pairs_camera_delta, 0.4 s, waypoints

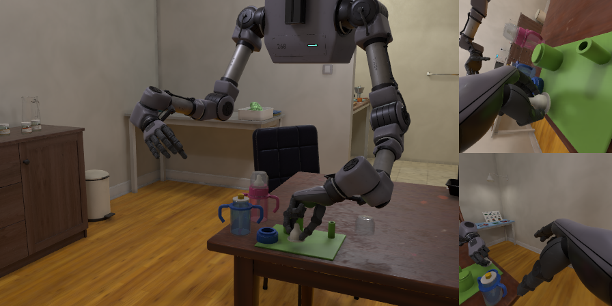R -141 -3 1264, 66 73 -19, -8 -19 -98, 96, tips 15 -12 123, 26 105 124, 5 106 125, -16 106 122, -40 102 103. L 176 206 1156, -44 90 -6, 61 25 -75, 25, tips 15 -27 124, 22 -69 126, 5 -65 124, -12 -41 59, -27 -39 53. Base. Camera 475, 0 -98 -19

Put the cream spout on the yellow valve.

R: position x=+0 y=+0 z=+0 thumb thumb_x=+0 thumb_y=+0 thumb_z=+0 index index_x=+0 index_y=+0 index_z=+0 ring ring_x=+0 ring_y=+0 ring_z=+0 | L: position x=-45 y=-70 z=+23 rotation rx=+0.1 ry=+0.0 rz=+0.1 grip=-15 thumb thumb_x=+1 thumb_y=-5 thumb_z=-1 index index_x=+0 index_y=+5 index_z=-1 middle middle_x=+0 middle_y=+1 middle_z=+0 ring ring_x=+0 ring_y=-1 ring_z=-1 little little_x=+0 little_y=-1 little_z=-1 | base forward=+0 left=+0 turn_left=+0.0
